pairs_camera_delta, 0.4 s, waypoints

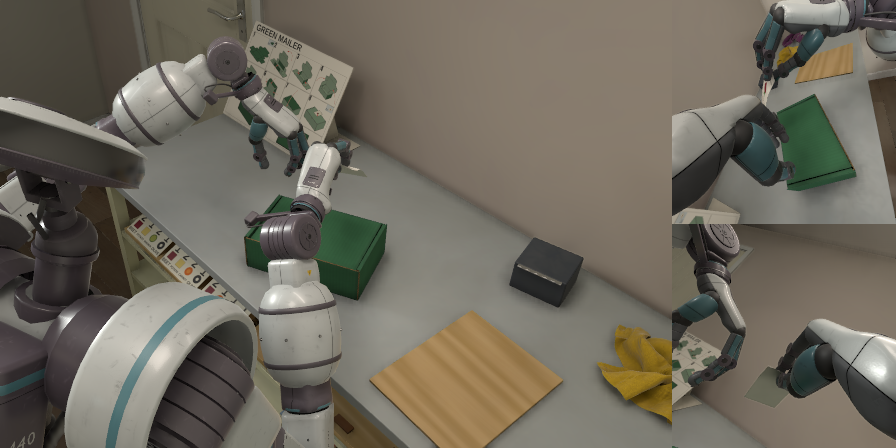R 1 -122 1355, 34 -14 93, 22 -95 -22, 0, tips 22 50 152, 31 64 154, 6 67 154. L -130 -132 1461, -7 77 64, -97 -20 14, 37, tips 21 -30 153, 30 -87 155, 6 -87 154. Base. Camera 1059, 2 -77 -63

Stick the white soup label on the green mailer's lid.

R: position x=-15 y=+25 z=+26 rotation rx=+0.1 ry=+0.0 rz=+0.0 thumb thumb_x=+1 thumb_y=+17 thumb_z=-6 index index_x=-2 index_y=-15 index_z=-6 middle middle_x=+0 middle_y=-6 middle_z=-3 | L: position x=+6 y=+22 z=+18 rotation rx=+0.2 ry=-0.4 rz=+0.5 grip=-1 thumb thumb_x=+0 thumb_y=+0 thumb_z=+0 index index_x=+0 index_y=+0 index_z=+0 middle middle_x=+0 middle_y=+1 middle_z=+0 | base forward=+0 left=+0 turn_left=+0.0
